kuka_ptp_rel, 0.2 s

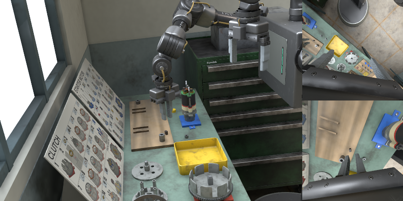R joints 112 -7 -120 76 -63 29 52, 556 10 893, 0 0 -100, -85 -53 0, 18. L joints 162 41 -113 130 -78 58 -157, 320 271 1160, 0 0 -100, -47 88 0, 110. Torso joints 637. Base. Camera 637 1266 1490, -2 -92 -39, -99 6 -10

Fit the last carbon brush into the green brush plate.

R: PTP_REL {A1 -1.53, A2 -1.32, A3 -1.37, A4 -2.17, A5 0.75, A6 0.33, A7 0.07}
L: PTP_REL {A1 0.03, A2 0.07, A3 -0.02, A4 0.02, A5 -0.04, A6 0.00, A7 -0.06}
